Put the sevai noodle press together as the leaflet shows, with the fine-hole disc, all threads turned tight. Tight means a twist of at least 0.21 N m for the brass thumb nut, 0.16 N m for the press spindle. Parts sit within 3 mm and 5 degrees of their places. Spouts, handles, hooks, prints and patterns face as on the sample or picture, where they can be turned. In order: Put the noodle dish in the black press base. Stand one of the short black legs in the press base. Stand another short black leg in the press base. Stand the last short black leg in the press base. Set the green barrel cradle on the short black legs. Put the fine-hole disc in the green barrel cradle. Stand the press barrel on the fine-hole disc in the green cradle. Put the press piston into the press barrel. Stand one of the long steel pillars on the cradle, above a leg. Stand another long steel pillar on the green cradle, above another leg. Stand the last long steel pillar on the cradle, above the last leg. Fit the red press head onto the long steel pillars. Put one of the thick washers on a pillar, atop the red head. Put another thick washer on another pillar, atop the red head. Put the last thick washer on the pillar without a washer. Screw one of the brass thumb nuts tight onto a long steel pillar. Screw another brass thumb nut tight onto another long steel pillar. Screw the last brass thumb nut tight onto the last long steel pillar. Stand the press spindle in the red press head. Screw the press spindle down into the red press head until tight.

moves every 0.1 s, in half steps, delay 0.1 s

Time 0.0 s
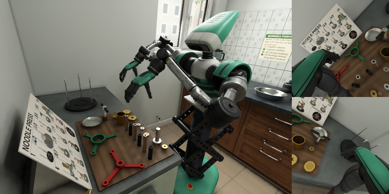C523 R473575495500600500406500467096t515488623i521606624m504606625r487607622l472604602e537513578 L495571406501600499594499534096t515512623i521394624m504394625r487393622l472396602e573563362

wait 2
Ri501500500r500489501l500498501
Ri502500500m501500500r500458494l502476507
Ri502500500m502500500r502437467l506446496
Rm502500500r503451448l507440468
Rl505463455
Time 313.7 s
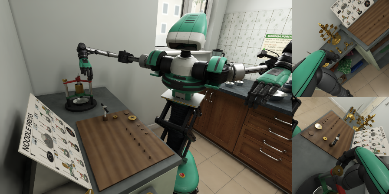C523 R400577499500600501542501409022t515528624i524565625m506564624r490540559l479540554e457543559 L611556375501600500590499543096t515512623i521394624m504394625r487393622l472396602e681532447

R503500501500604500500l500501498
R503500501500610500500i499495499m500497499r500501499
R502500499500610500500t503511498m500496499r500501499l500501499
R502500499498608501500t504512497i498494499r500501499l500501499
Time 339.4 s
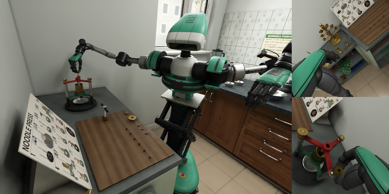C523 R370572525500600501467501406021t514528624i524565625m506564625r490543555l478542551e453549552 L612556375501600500590499543096t515512623i521394624m504394625r487393622l472396602e681532447

R500508500
R499508498
R500506500
R500500500
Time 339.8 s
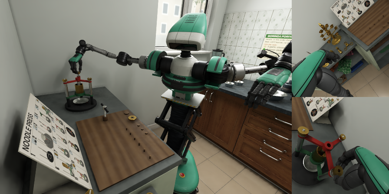C523 R370574525500600501467501406021t514528624i524565625m506564625r490543555l478542551e454549553 L612556375501600500590499543096t515512623i521394624m504394625r487393622l472396602e681532447

hold
hold
hold
hold
R502510499t503517495i498492497m500493497r500500501e503506503
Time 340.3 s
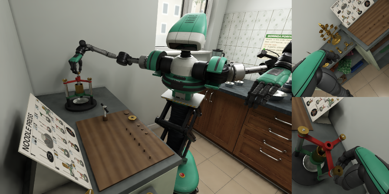C523 R370574525500600501467501406021t514528624i524565625m506564625r490543555l478542551e454549553 L612556375501600500590499543096t515512623i521394624m504394625r487393622l472396602e681532447

R504518498500502500500t503522493i498489497m500490496e503514507
R502516499500512500500t503518495i499491497m500492497e507532510
R502506499500522500500t503515496i499493498m500494498e505546507
R503502501499530498500t503513497i499494499m500495499r500500499
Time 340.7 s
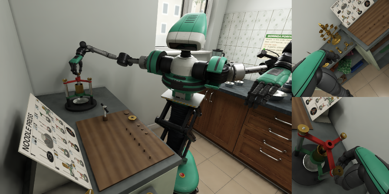C523 R370576524500600501462500407021t513528624i523564625m506564625r490543556l478542551e455554554 L612556375501600500590499543096t515512623i521394624m504394625r487393622l472396602e681532447

R503502501499534498500t504511498i499495499m500495499
R503502501500536500500t504510498i499496499m500496499
R502504499502536499500t504508499
R502504499502552499500t504506499i499496499m500496499
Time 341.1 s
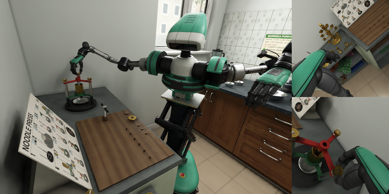C523 R370576524500600500442500418022t513528624i523565625m506565626r490543556l478542551e457563555 L612556375501600500590499543096t515512623i521394624m504394625r487393622l472396602e681532447

R502504499501580497500t504505499i500497499r500500501l500500501
R502504499499602498500t503505499m500497499r500499502
R502504499499610498500t502504499l501499502
R503504497500612500500r500499502l501499502
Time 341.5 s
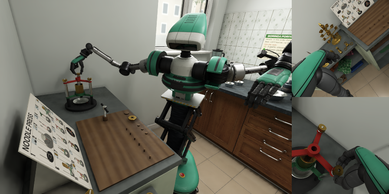C523 R370576524500600500408501461023t515528624i524566625m506565626r490543557l478542551e460572556 L612556375501600500590499543096t515512623i521394624m504394625r487393622l472396602e681532447

R503504497500612500500t502505499m500496499
R500502496500610500500t502506498i499495499m500495498e484456498
R499502494501610497500t502507498i499494499r500501499l500501499
R500502496501596497500t502508498r500501498
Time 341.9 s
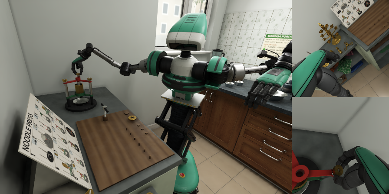C523 R370576524500600500406500534022t515528624i524566625m506565626r490542559l479541553e457564555 L612556375501600500590499543096t515512623i521394624m504394625r487393622l472396602e681532447

R501502497500570500500t503510498m500494498l500501498
R501504497500548500500i499494498r499500498
R503506501499540498500t504510498e501378502
R502506506499540498500t504508498
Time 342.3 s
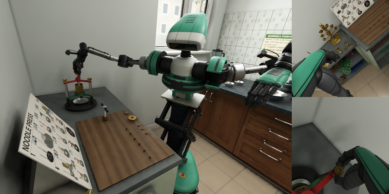C523 R370576524500600501429499570022t513529624i524566625m506565626r490543557l478542551e455552555 L612556375501600500590499543096t515512623i521394624m504394625r487393622l472396602e681532447

R502506504501538497500
R500508504500550496500e491424443
R501512506500572496500t501510498i499493499e486422406
R501512506499584498500t501512497e481438384
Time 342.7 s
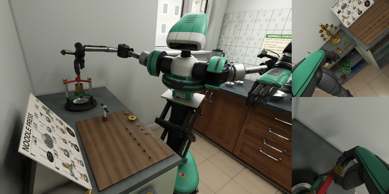C523 R370576525500600500457500590021t516528624i524565625m506563625r489543556l478542551e453526544 L612556375501600500590499543096t515512623i521394624m504394625r487393622l472396602e681532447

R500508504500570500500
R498506505500550500500t502512497m500498499
R499506507501540497500t502510498m500498500
R497504508501538497500i499495499
